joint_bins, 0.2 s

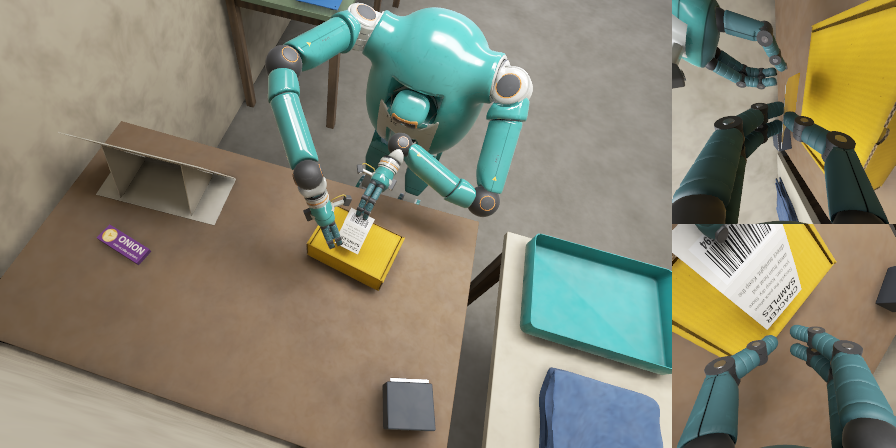R joints 109 41 -101 71 124 -51 -6, 598 -21 160, 10 39 -91, 67 65 35, 13, tips 0 -16 145, 12 15 147, -12 14 146. L joints 57 27 -64 125 -18 -100 75, 494 21 176, 94 -3 -34, -34 1 -94, 0, tips 0 7 144, 12 -7 146, -12 -7 145. Torso joints 466. Base. Camera 1045 163 1146, -44 -18 -88, -46 89 5

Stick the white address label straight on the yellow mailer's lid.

124 120 130 113 131 122 121 27 128 128 128 128 128 128 128 128 128 127 131 131 124 132 135 129 0 128 128 128 128 128 128 128 128 128 128 115 124 128
